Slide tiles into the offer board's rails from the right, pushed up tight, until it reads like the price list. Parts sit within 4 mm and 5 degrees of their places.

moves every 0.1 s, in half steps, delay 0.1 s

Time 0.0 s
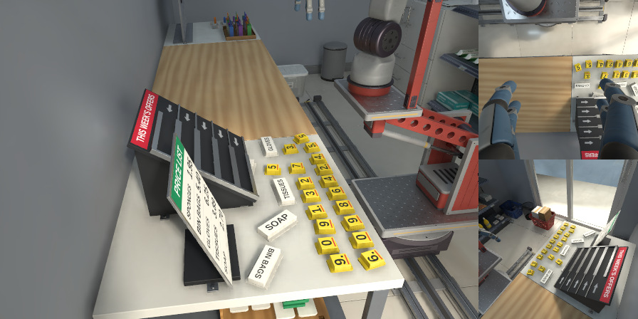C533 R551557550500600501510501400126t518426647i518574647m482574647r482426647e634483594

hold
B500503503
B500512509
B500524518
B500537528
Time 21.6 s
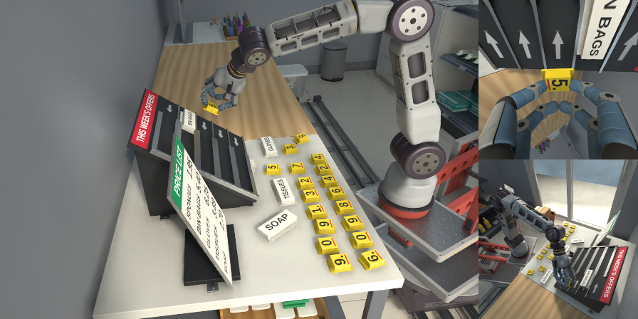C533 R472611510450575543415448491031t518477646i518524646m482508641r482493642e597550485

R445502500499500510500
R472504499
hold
hold
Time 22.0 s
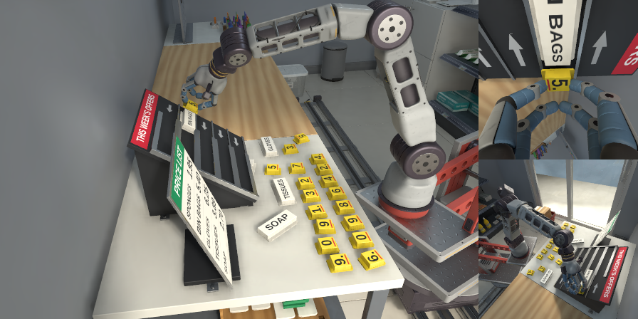C533 R459610510446572542418443492031t518477646i518524646m482508641r482493642e587554485

hold
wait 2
R493508499
R486518498
R486520498
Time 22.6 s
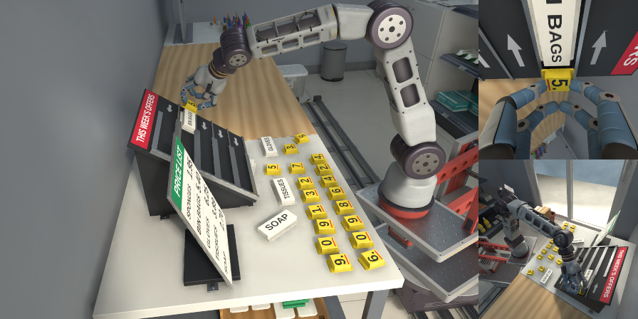C533 R459610510445572542418443492031t518477646i518524646m482508641r482493642e587554485

R491512498
R498504493
R501502487
R503502479
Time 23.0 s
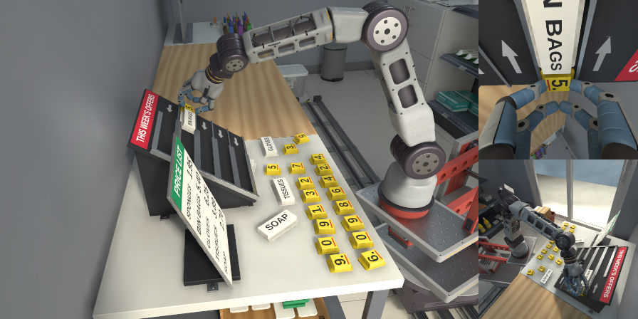C533 R457613510445572542418443492031t518477646i518524646m482508641r482493642e585555485

R504502469
R505502454
R506502444
R506502439
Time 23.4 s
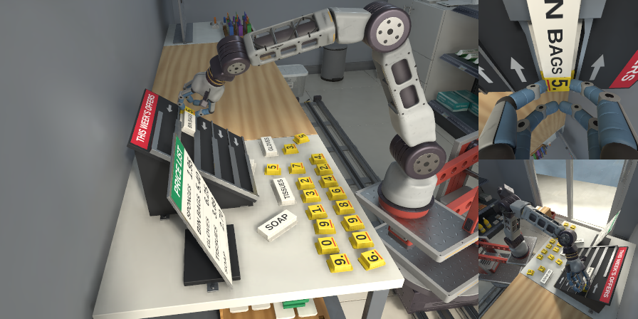C533 R458613503445572542418443492031t518477646i518524646m482508641r482493642e586555483

R506500439
R506502444
R504500453
R502500473
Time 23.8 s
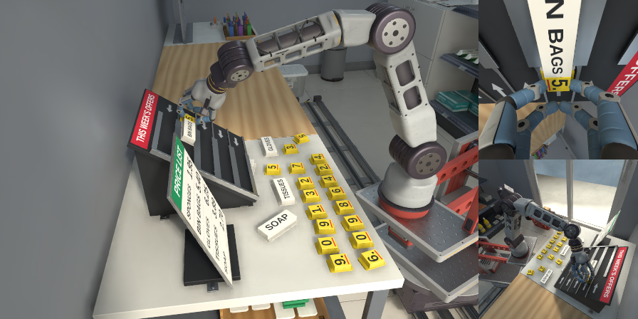C533 R459613491445572542418443492031t518477646i518524646m482508641r482493642e586555479

hold
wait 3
R499502502
hold
hold
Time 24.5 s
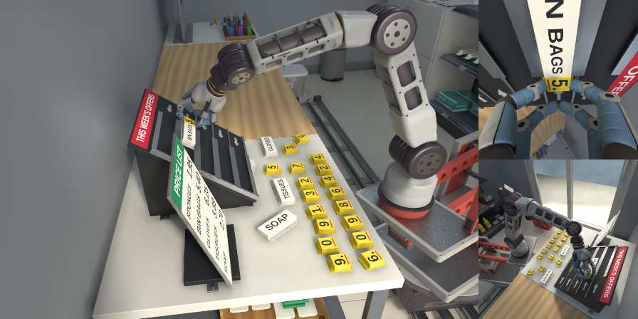C533 R459613487445572542418443492031t518477646i518524646m482508641r482493642e586555477

hold
R498500499t500506498i500491498
R500500494t500501500i500499500
Rt500499500i500501500m500501500r500499500
hold
R500500500t500499500i500501500m500502500r500498500
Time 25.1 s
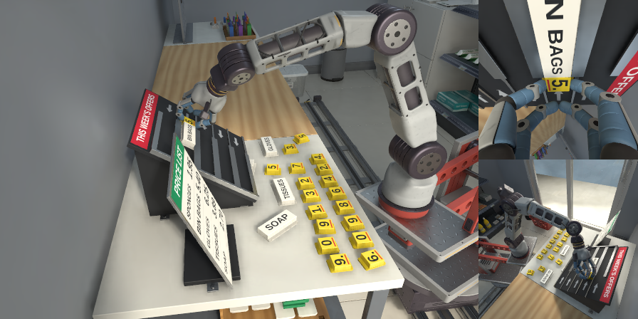C533 R459613487445572542418443492034t518476646i518526646m482509641r482492642e586555477

R504496501t500499500m500502500r500498500
R518488500501500498500t500495500i500505500m500506501r500494501
R538480496500500497500t500492500i500508500m500516504r500483504
R569488488501500493500t500489500i500512500m500521504r500478504
R594502481502500489500t500489500i500512500m500522503r500477503
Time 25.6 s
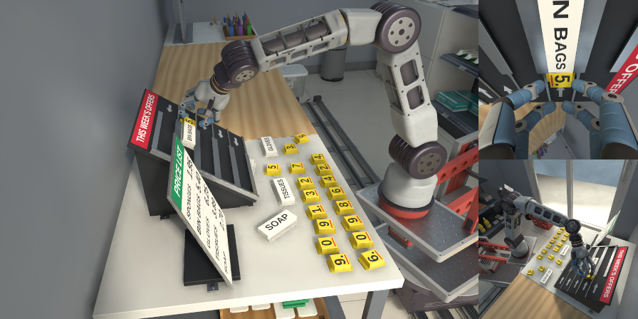C533 R463611486446573542418444491043t518471647i518530647m482515643r482486643e590553478

R604518472503500484500t500491500i500510500m500517502r500482502
R606530470501500480500t500495500i500505500m500511501r500489501
R604536469503500479500t500499500i500501500
R603536470503500479500i500499500
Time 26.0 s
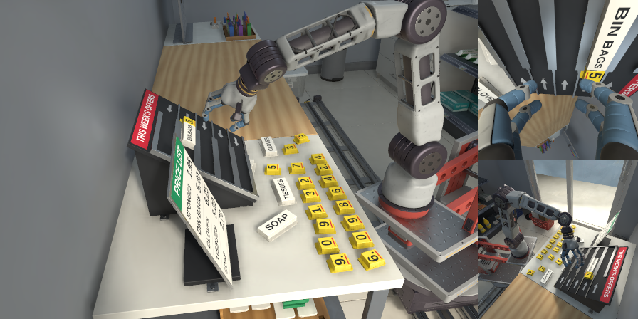C533 R484614481453577544413452490067t518459647i518542647m482538646r482462647e603548478

R603538467503500476500
R604538469501500474500m500501500r500499500
R601538469501500474500i500499500
R603536470503500476500
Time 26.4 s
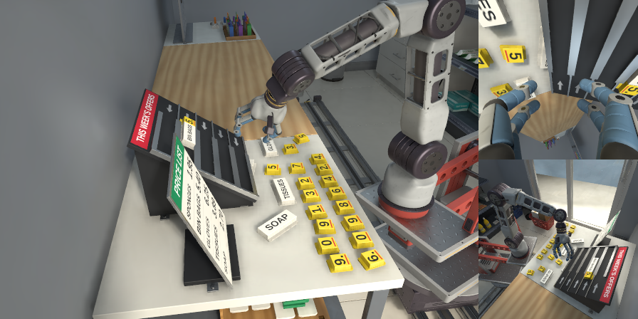C533 R506622475466582545406467489066t518460647i518541647m482540646r482460647e614546479

R603538467503500476500
R603538467503500476500
R604538469501500477500
R603538470500500479500
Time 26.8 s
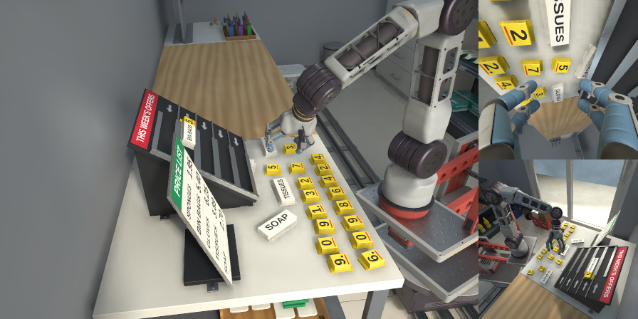C533 R528630469479586547402483488065t518460647i518541647m482540646r482460647e621545481

R600540470499500480500
R594544471500500482500
R572542478501502487500
R544536486499502492500
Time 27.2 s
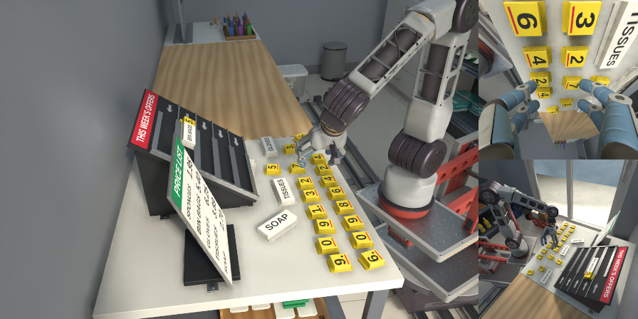C533 R550638463490587547401496487065t518460647i518541647m482540646r482460647e626545483

R519522493
hold
hold
hold
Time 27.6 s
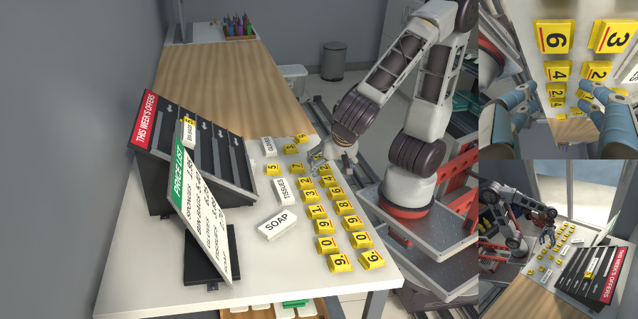C533 R556643461494588547401500488065t518460647i518541647m482540646r482460647e626545483

R498514499t500504500i500497500m500496500r500503500
R498528499501500498500t500507500i500493500m500493500r500507500
R498528499t500510500i500490500m500490500r500510500
R498518499t500511500i500489500m500489500r500512500
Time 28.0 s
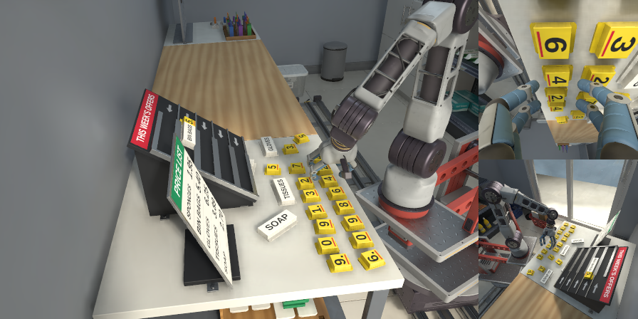C533 R556647461495588548401501488056t518465647i518537647m482536646r482464647e625545481

R500508500t500511500i500488500m500488500r500512500
Rt500511500i500488500m500488500r500512500
Rt500502500i500497500m500498500r500503500
Rt500505498i500493498m500494498r500507498
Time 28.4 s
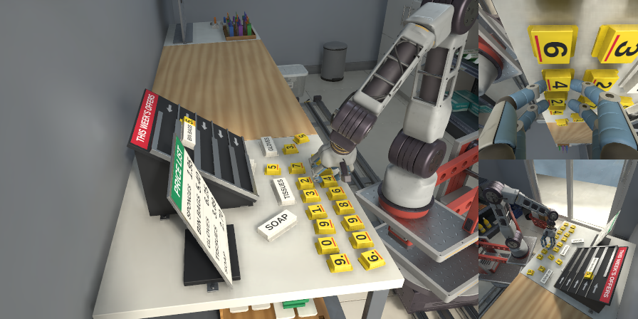C533 R556648461495588548401501488033t518476647i518525647m482522647r482478647e623545480

Rt500509496i500486495m500490496r500511495
Rt500512496i500483494m500486495r500514495
hold
R500496500t500512496i500482494m500493498r500507498
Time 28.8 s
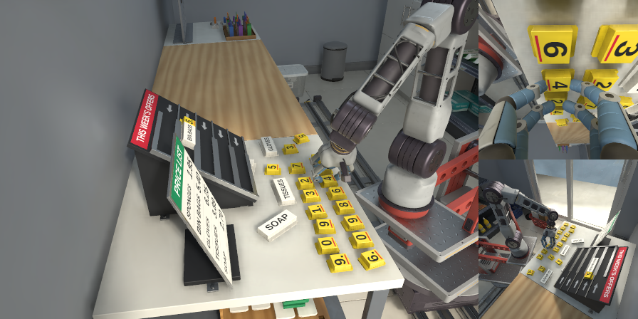C533 R556648461495588548401500488031t518477646i518524646m482512642r482489642e624545480

R499490502r500503499
R496476502i500483495
R489460504499500502500
R467444514499500507500
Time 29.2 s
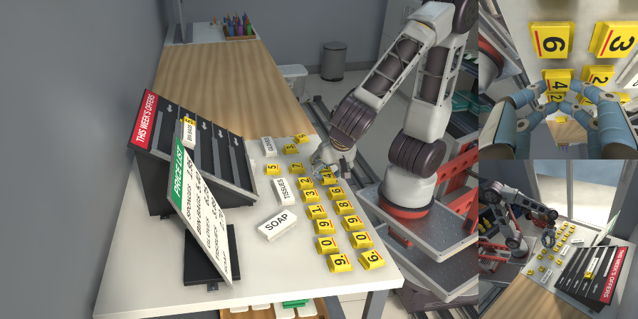C533 R555645461495588548401500488031t518477646i518524646m482508641r482493641e624545481

R442436524501500511500
R421444532501500514500
R410456536500500516500
R403464538498500517500
